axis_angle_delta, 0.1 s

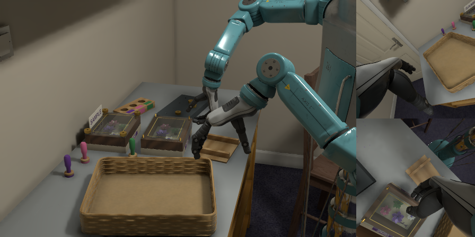R 484 -314 903, 72 -28 -63, -58 25 -77, 27, tips 15 26 125, 23 68 126, 6 68 126. L 478 233 1056, 0 0 -100, -100 0 0, 96, tips 15 12 123, 21 -106 124, 4 -106 125. Base. Camera 646 1108 1547, -7 -91 -42, -100 8 -1

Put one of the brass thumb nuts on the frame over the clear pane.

right position: 0.2 -1.0 -0.1; rotation: 0.27 0.13 -0.95 9.4; gripper: 3.6; thumb: 0.0 -0.5 0.0; index: 0.0 0.4 0.0; middle: 0.0 0.4 0.0
left position: 0.0 0.0 0.0
base: 0.0 0.0 0.0
